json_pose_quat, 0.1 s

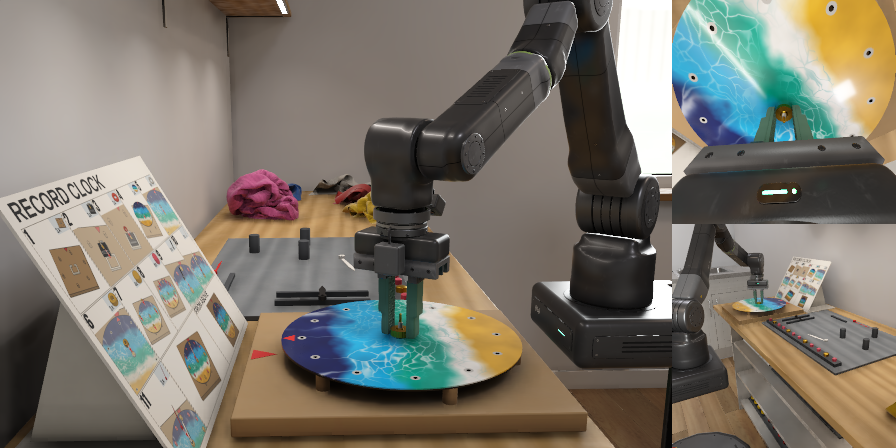R 507 374 62, 0 0 -100, -85 52 0, 23. Base. Camera 607 1142 344, -2 -98 -19, -100 3 0
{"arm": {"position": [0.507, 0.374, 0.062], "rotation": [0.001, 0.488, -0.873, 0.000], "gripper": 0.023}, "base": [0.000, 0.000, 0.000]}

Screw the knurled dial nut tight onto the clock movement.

{"arm": {"rotation": [0.001, 0.490, -0.872, 0.000], "gripper": 0.038}}
